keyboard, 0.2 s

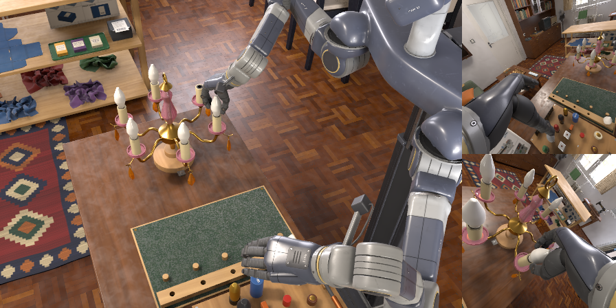R -43 978 1154, 0 100 1, -80 0 61, 34, tips 16 22 124, 23 72 125, 5 71 125, -10 42 56, -22 42 51. L 93 785 498, -7 91 42, 97 16 -20, 96, tips 15 12 123, 21 -106 124, 4 -106 125, -13 -107 122, -28 -104 102. Base. Camera 1217, 0 72 70, 100 0 0

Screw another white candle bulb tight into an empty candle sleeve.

R> f1 q22 z2 thumb 0 -1 -1 ring 0 -1 2
